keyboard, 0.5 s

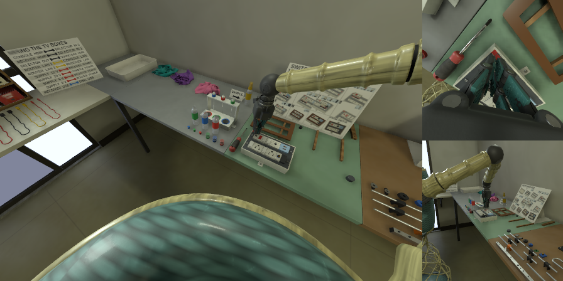R 236 524 506, -1 100 -8, 100 1 -4, 4. Base. Camera 602, 0 77 63, 100 0 0

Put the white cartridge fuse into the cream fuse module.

> d1 f9 x4
